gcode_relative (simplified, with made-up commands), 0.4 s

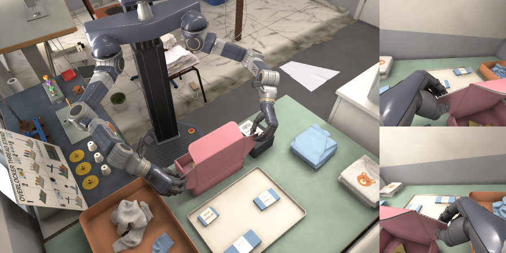R 700 -116 194, -9 70 -71, 99 13 0, 9, tips 16 33 124, 21 55 126, 4 61 125, -13 56 122, -28 60 110. L 642 217 194, 14 -69 -71, -98 -20 0, 9, tips 15 -33 124, 21 -57 126, 4 -58 126, -12 -58 122, -28 -60 110. Base. Camera 1212 -219 1077, -63 19 -76, 38 92 -8

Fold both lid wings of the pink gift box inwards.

T1 G91 G1 X-1.9 Y0.0 Z0.1 A0.0 B0.1 C-1.5 S0.0
T1 M100 (thumb) -0.6 3.6 0.1
T1 M100 (index) 0.1 -0.1 -0.1
T1 M100 (middle) 0.0 -6.1 0.1
T1 M100 (ring) 0.0 -2.0 0.0
T1 M100 (little) -0.1 -4.7 0.1
T2 G91 G1 X-1.2 Y-0.5 Z-0.1 A0.0 B0.1 C2.0 S0.0
T2 M100 (thumb) 0.1 -4.9 0.1
T2 M100 (index) 0.0 4.3 0.2
T2 M100 (middle) 0.0 4.5 0.1
T2 M100 (ring) 0.0 4.8 0.1
T2 M100 (little) -0.2 5.9 -0.9
